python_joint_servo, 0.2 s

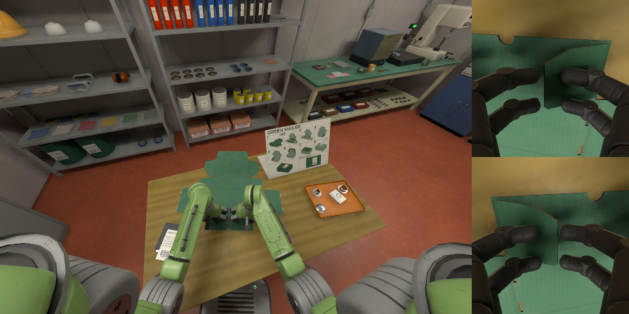R joints -24 -29 56 70 152 112 78, 389 -19 29, 0 17 -98, 0 98 17, 21, tips 18 -19 131, 18 17 131, -18 17 131, -18 -18 131. L joints -10 -28 44 84 52 -121 -37, 388 101 29, 0 -17 -98, 0 98 -17, 20, tips 18 18 131, 18 -18 130, -18 -18 130, -18 20 132. Torso joints 793. Base. Camera 110 2 817, 65 1 -76, 2 -100 0
right.servo_j([-0.414, -0.505, 0.974, 1.214, 2.659, 1.961, 1.353])
right.gripper.move(0.021)
right.move_thumb(0.018, -0.019, 0.131)
right.move_index(0.018, 0.017, 0.131)
right.move_middle(-0.018, 0.017, 0.131)
right.move_ring(-0.018, -0.018, 0.131)
left.servo_j([-0.172, -0.482, 0.768, 1.460, 0.899, -2.116, -0.647])
left.gripper.move(0.020)
left.move_thumb(0.018, 0.018, 0.131)
left.move_index(0.018, -0.018, 0.130)
left.move_middle(-0.018, -0.018, 0.130)
left.move_ring(-0.018, 0.020, 0.132)
torso.move(0.793)
base.move(0.000, 0.000, 0.000)

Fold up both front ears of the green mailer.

right.servo_j([-0.355, -0.533, 1.084, 1.228, 2.577, 2.120, 1.223])
right.gripper.move(0.020)
right.move_thumb(0.018, -0.019, 0.130)
right.move_index(0.018, 0.018, 0.131)
right.move_middle(-0.018, 0.018, 0.131)
left.servo_j([-0.115, -0.500, 0.895, 1.450, 1.014, -2.292, -0.577])
left.move_ring(-0.018, 0.019, 0.132)
